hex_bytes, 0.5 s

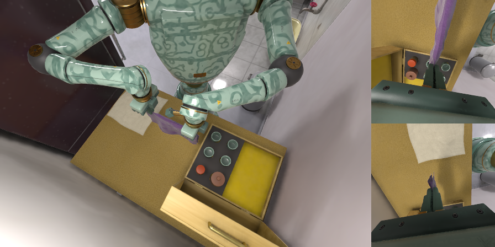R -160 639 321, 0 100 0, 47 0 88, 2. L 18 642 225, 1 100 -1, 48 0 88, 2. Base. Camera 880, -2 93 38, 100 2 0

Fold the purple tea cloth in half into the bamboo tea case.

805802810800800800F487F8802803800800800F44800800800
